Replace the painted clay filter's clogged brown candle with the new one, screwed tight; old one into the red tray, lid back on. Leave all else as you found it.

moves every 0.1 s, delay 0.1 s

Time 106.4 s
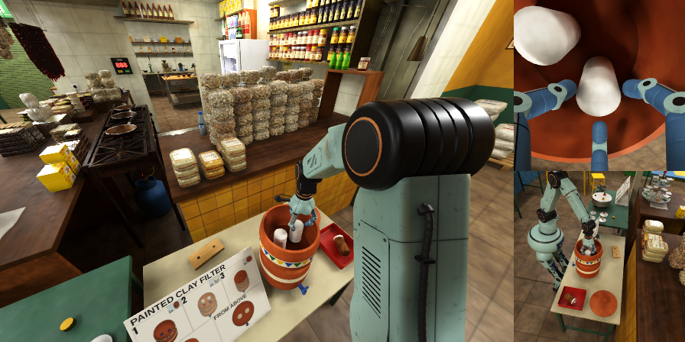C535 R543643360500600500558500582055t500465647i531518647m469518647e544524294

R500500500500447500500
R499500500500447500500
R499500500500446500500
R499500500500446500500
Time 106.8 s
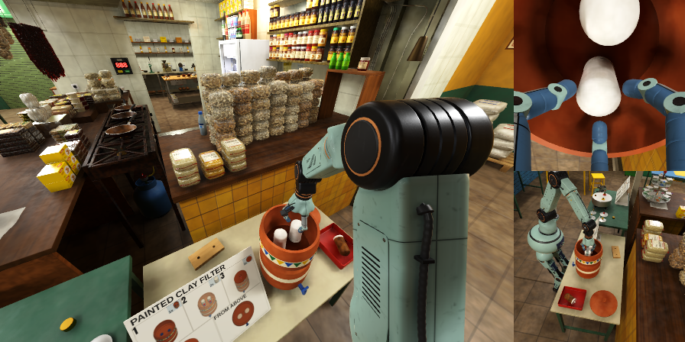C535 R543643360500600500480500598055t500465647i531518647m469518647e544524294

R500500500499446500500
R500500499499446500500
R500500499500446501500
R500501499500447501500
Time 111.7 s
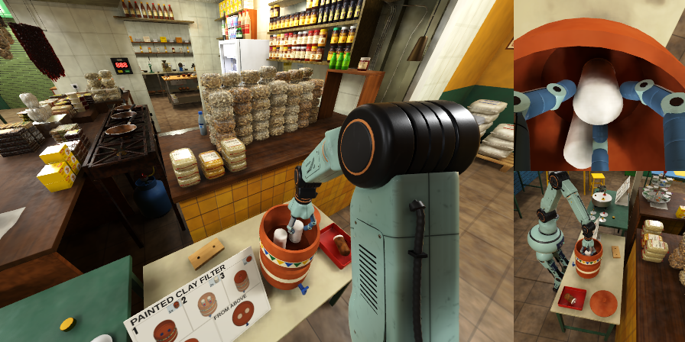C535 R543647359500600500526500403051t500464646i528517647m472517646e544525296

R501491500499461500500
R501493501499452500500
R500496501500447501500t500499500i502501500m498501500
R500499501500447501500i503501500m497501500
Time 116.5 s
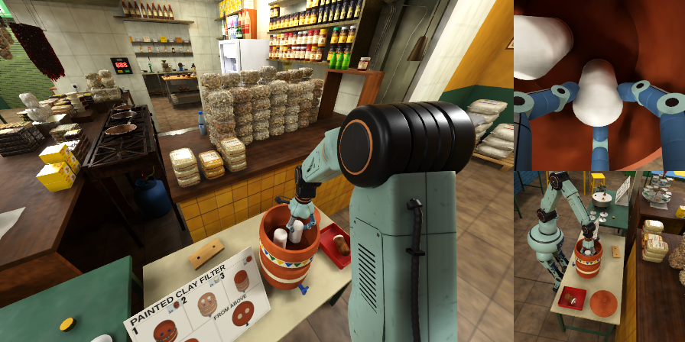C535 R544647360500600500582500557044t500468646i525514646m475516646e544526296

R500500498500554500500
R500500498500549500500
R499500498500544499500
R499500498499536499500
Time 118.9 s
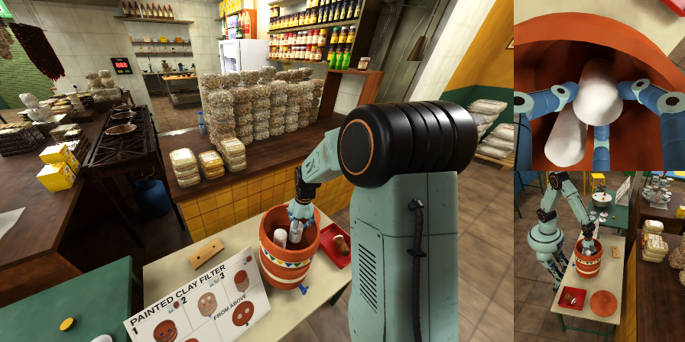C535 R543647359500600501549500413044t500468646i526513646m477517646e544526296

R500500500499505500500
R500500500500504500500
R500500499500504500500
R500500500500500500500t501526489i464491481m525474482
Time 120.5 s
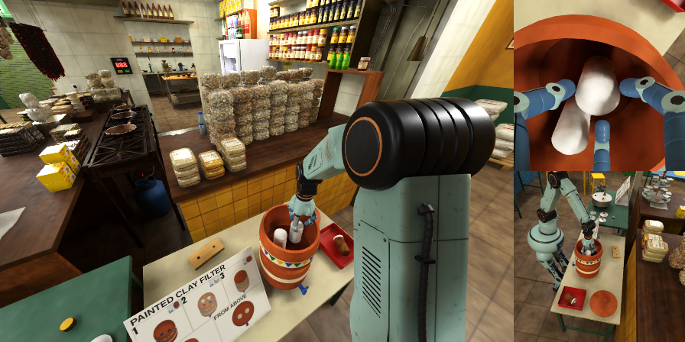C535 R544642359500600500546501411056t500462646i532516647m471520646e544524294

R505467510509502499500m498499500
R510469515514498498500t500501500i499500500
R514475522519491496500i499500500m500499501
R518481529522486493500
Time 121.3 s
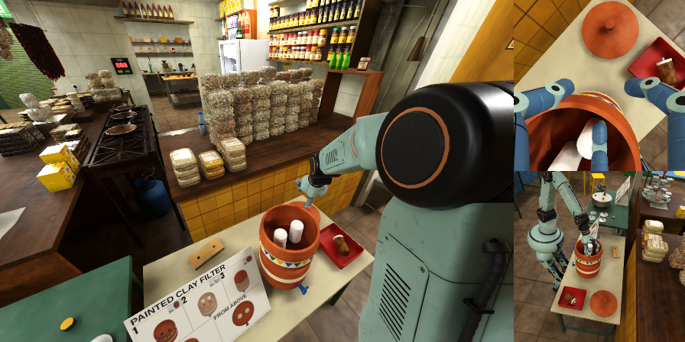C535 R557624381507588548571529436060t500462646i533519646m468519647e546518281

R523528544506481485500
R519538541501481486500
R516545537498481486500
R514551534496482487500
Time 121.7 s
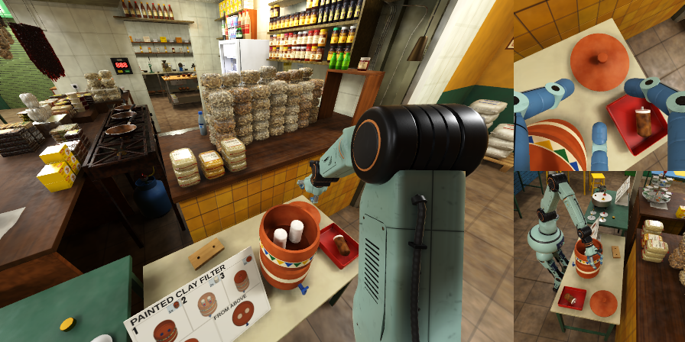C535 R566637400510583555591514461060t500462646i533519646m468519647e550527298

R512555531495483488500
R511557529494483489500
R510559528493483490500
R509559527493483491500
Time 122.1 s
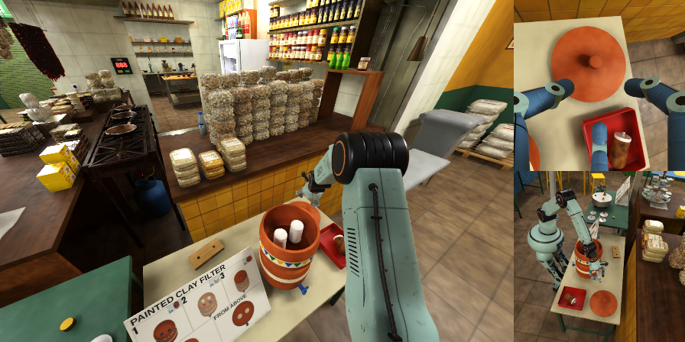C535 R572660414511586550599495486060t500462646i533519646m468519647e554544319

R508558526493483491500
R507554524493484492500
R506549521494485493500
R505538516496489495500
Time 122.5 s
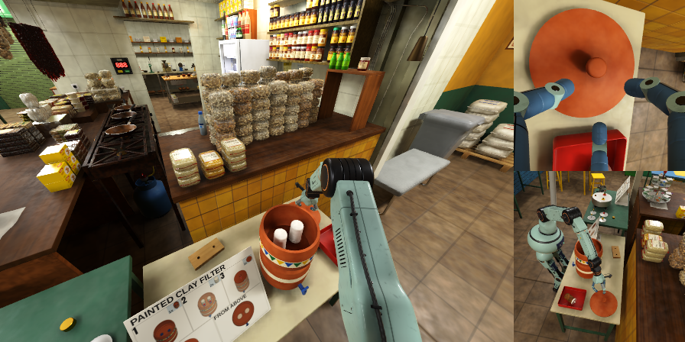C535 R575684425511590543598483512060t500462646i533519646m468519647e557567334

R503527510497493497500
R501514505499496498500
R500506502500498499500
hold
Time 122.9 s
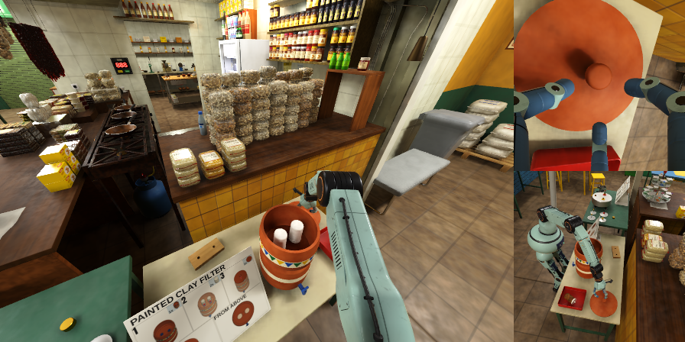C535 R576694429511591541595479522060t500462646i533519646m468519647e559581339

hold
R501507504
R502514509
R502520513500499500500
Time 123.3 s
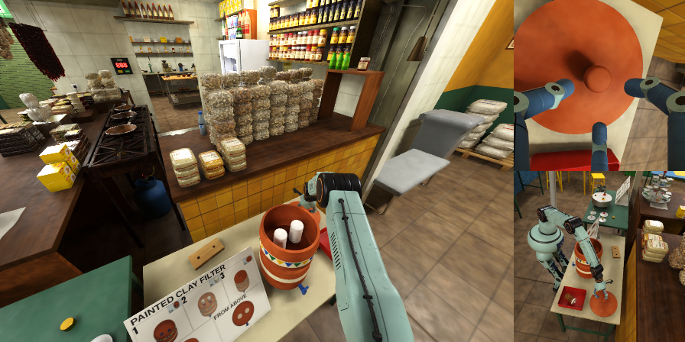C535 R577696431511591541595479523060t500462646i533519646m468519647e559583339

R502522515
R501519510
R500516504t500505500i496498500m505497499
R500512501
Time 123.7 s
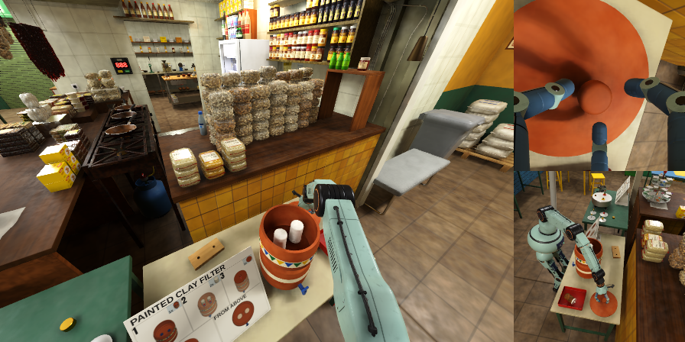C535 R577705435510591541595479523059t500462646i533519646m468519647e560595341

R500510500i496498500m505497500
R500507500t500504500i496498500m504498500
R500503500t500504500i496498500m504498500
R500502500t500504500i496498500m504497500
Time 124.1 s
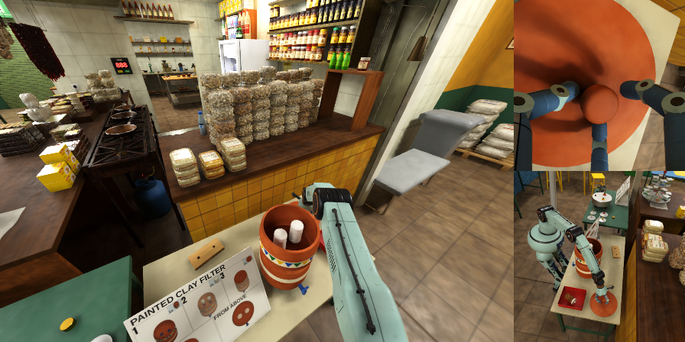C535 R577708436510591541595479523047t500468646i528516646m473516647e560599342

R500502500t500504500i496498500m504497500
R500503499t500504500i496498500m504497500
Rt500504500i496498500m504498500
Rt500504500i496498500m504498500
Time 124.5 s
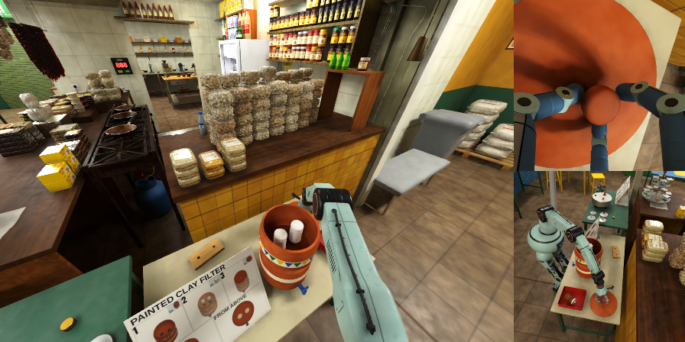C535 R577709436510591541595479523037t500474646i524514647m478512646e560600342

R501503500t500503501i501500500m504498500
Rt500499501i501500500m504498500
Rm504498500
Rm504498500
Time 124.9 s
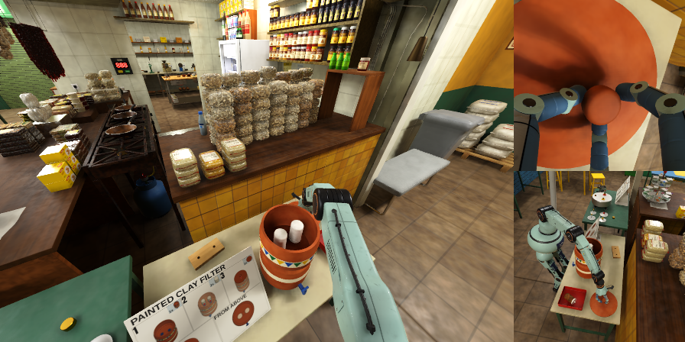C535 R577709436510591541595479523032t500476646i524514647m482510647e560600342

Rm504497500
Rt500501500i498499499m501499499
Rt500510496i486492494m513493493
R500502500t500520491i474485486m524486484
R501498500t500525486i468481479m530482476
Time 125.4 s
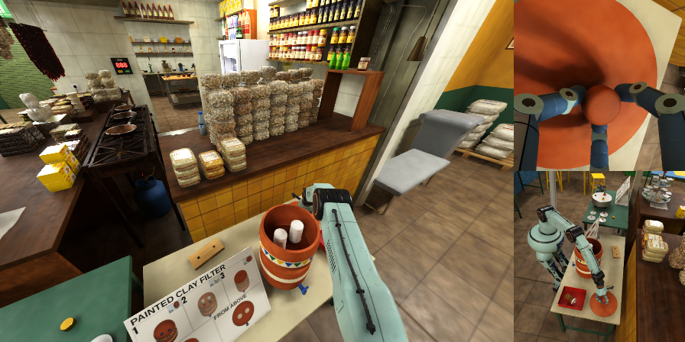C535 R577709436510591541595479523027t500478645i522513646m486508646e560600342

R501492500t500523488m529483478
R500481500500500500500t500521490i472483483m526485481
R499469499t500523488i471482480m529485478
R498455498i472481481
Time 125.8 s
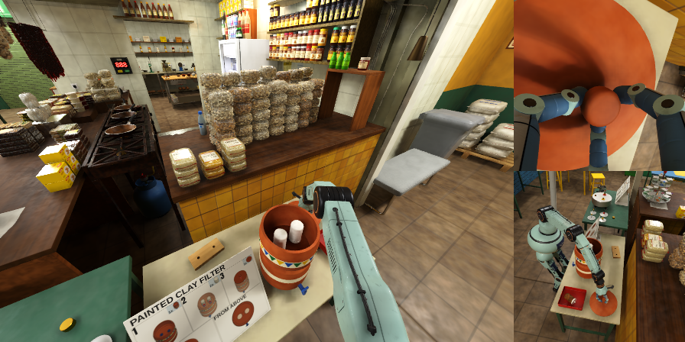C535 R577705435510591541595479524025t500479645i520513646m486507646e560598341

R497447496
R495441494
R493438492
R492436490500499500500
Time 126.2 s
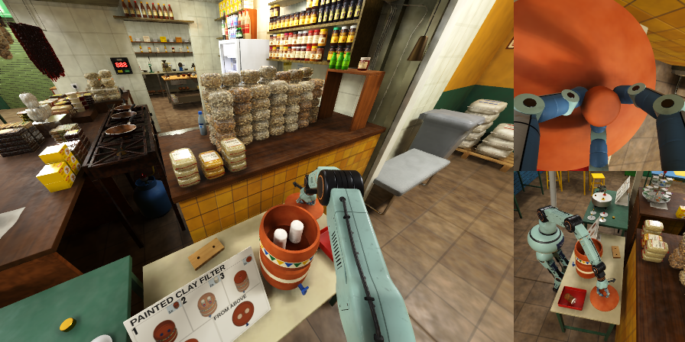C535 R576683433510591541595479523024t500479645i520513646m486507646e559580338

R492437488
R491436487
R489437486500499500500
R488437484
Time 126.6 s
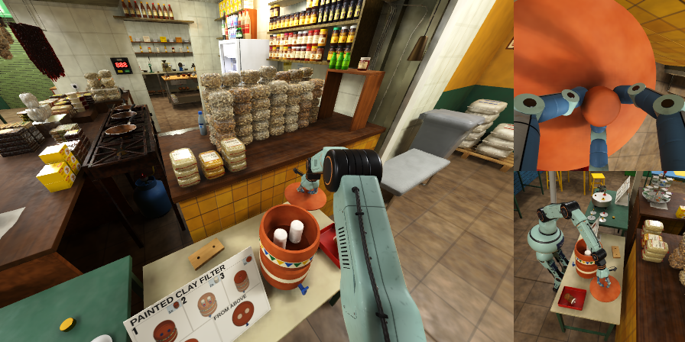C535 R572656428510591541595479525024t500479645i520513646m486507646e556559329

R488438481500499500500
R486440476500498500500i472480480m530486478
R485446472500498500500
R482451466500497501500
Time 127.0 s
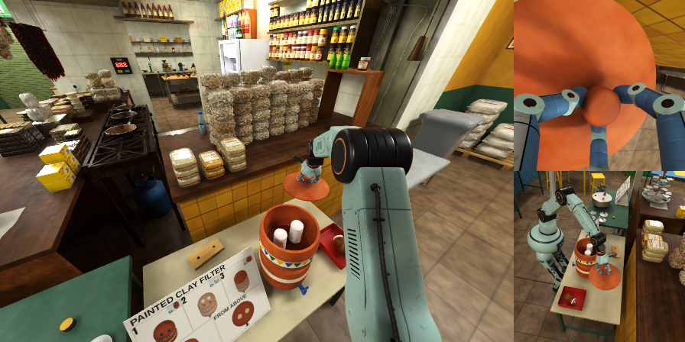C535 R566632418509591542594479527024t500479645i520512646m486507646e552541316

R479459460499496501500
R477468454499496500500
R476475449500496500500
R475483445500495500500
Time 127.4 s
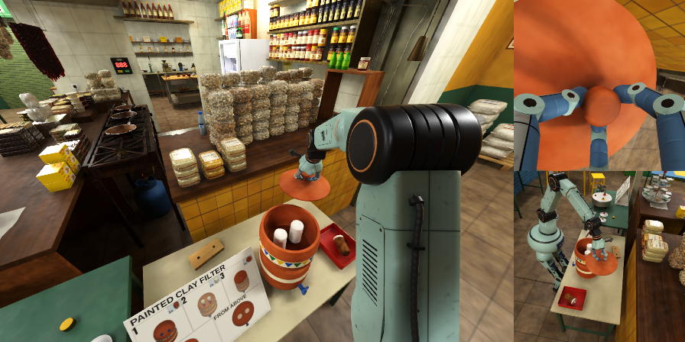C535 R557617400506591542592479532024t500479645i521512646m486507646e548527298

R474489443500494500500
R474495443499493501500
R475500443499493501500
R477507447499493500500
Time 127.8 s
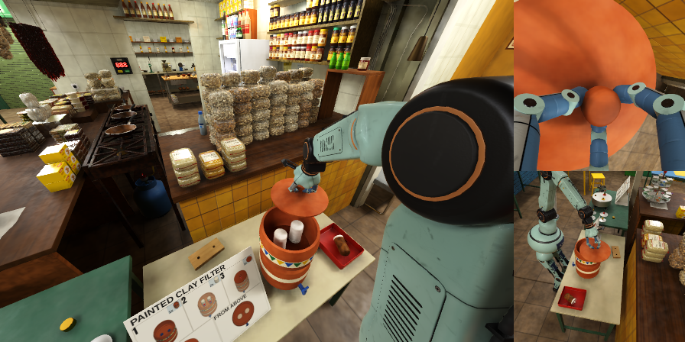C535 R545614376502590543589479541024t500479645i521512646m486507646e545517276

R479512452499492500500
R483515461499493500500i472479480
R488514473500495501500
R492511484
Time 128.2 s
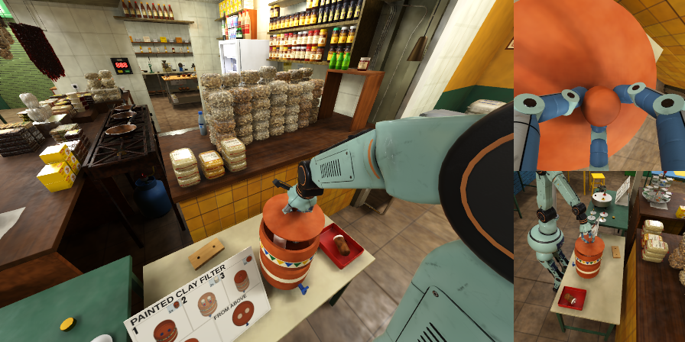C535 R537620357498591542584479550024t500479645i521512646m486507646e544514261

R497506493499499500500
R499502497
hold
hold
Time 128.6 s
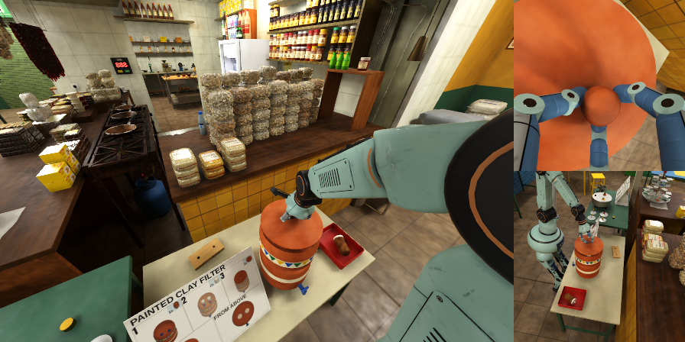C535 R535624354497591542583479551024t500479645i521512646m487507645e544514260

hold
hold
R501500499501500501500
R501502499
R501504499501500501500
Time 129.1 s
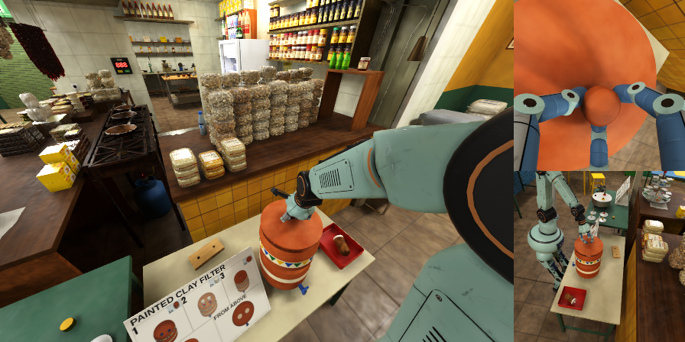C535 R535624354497591542583479551024t500479645i521512646m487507645e544514260

R501506499501500501500
R500506499
R500505499
R500504499
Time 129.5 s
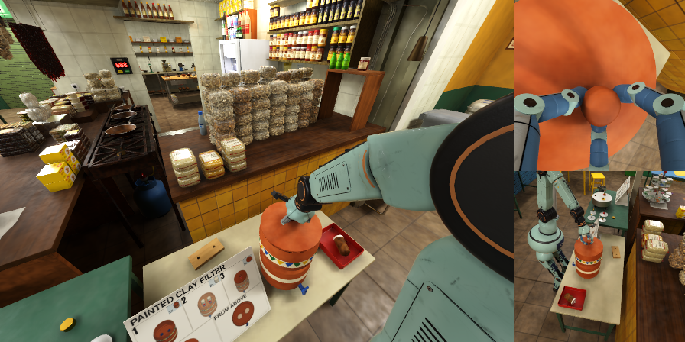C535 R536628354496590543584479551024t500479645i521512646m487507645e544514263

R500502499
R500499499
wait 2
R500500500t500512495i485488492m516493491
R500499500t500500501i499500500m501500500
Rt500498500i502501500m498501500
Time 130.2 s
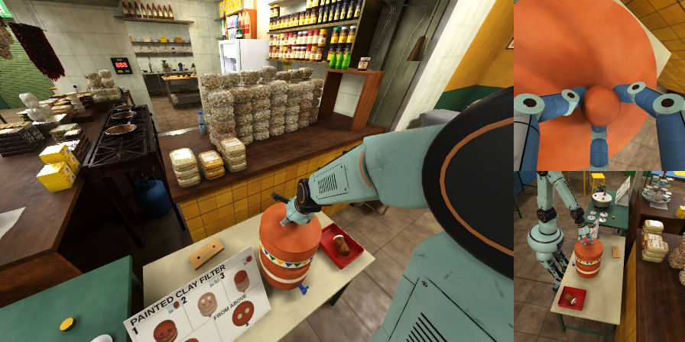C535 R536629354496590543584479551024t500479645i521512646m487507646e544514264

R500498500t500496500i503502500m497502500
Rt500489500i508504500m486508500
R500498500t500482500i513507500m480512499
R500497499i508505500m483510499
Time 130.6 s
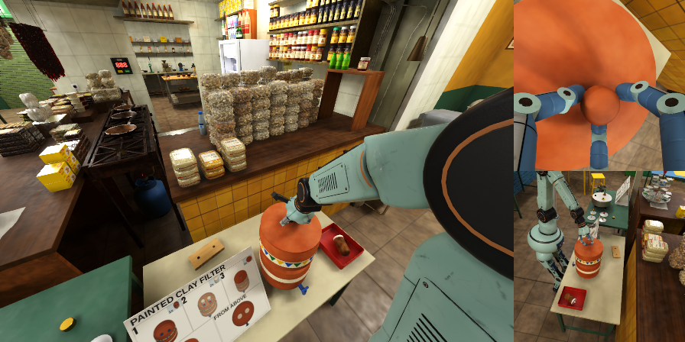C535 R536629354496590543584479551035t500473646i525514646m481510646e544514264

R500496499t500493501m491506500
R500494500t500501501m498501501
R500491500m501500501
R500484500
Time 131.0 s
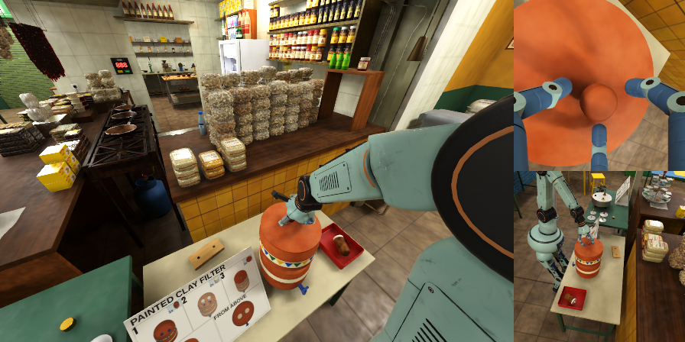C535 R536627354496590543584480551062t500460646i533519646m466520646e544514262

R500477500500500499500t500493500i506503500m495503500
R500468500502500499500t500488500i510506500m490506500
R500462500503500500500t500489500
R500461500504500500500
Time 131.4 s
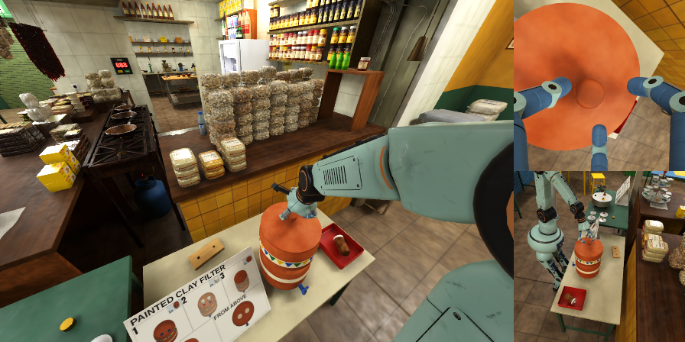C535 R536617354496590544583478551071t500456647i537522646m463522647e545513255

R500466500504500500500
R500475500503500500500
R500484501502500500500i501500500
R500493501
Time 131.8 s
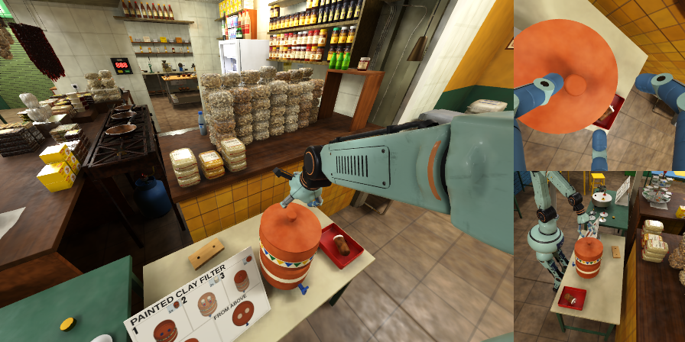C535 R536602354496587549583476549084t500450647i543525646m457525647e546513245

hold
R500500500
hold
hold
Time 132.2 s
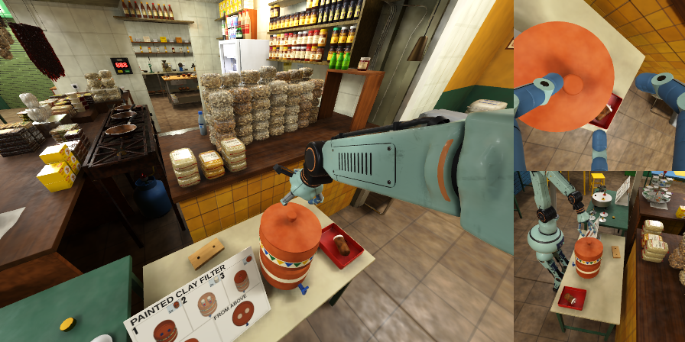C535 R536600354496587550583475549084t500450647i543525646m457525647e546513244

hold
hold
hold
hold
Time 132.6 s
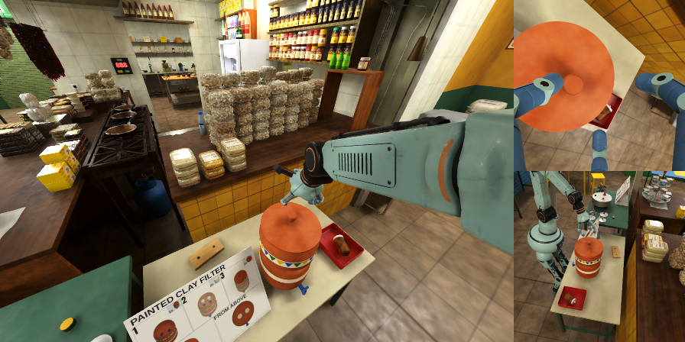C535 R536600354496587550583475549084t500450647i543525646m457525647e546513244

hold
hold
hold
hold
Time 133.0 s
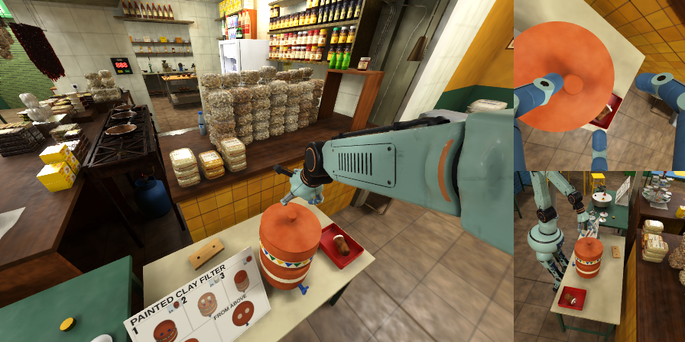C535 R536600354496587550583475549084t500450647i543525646m457525647e546513244

done
